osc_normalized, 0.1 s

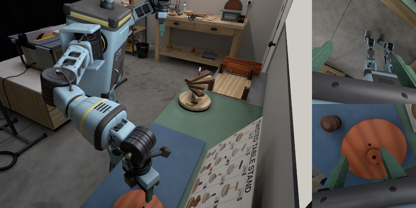R 347 -715 114, 2 2 -100, 78 -63 0, 60. L 305 237 351, 1 0 -100, 0 -100 0, 110. Base. Camera 422 -1058 687, -9 82 -57, 99 13 3

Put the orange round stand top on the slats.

[-0.015, -0.063, -0.012, -0.005, 0.004, 0.000, -0.09, 0.000, 0.000, 0.000, 0.000, 0.000, 0.000, -1.00, 0.000, 0.000, 0.000]
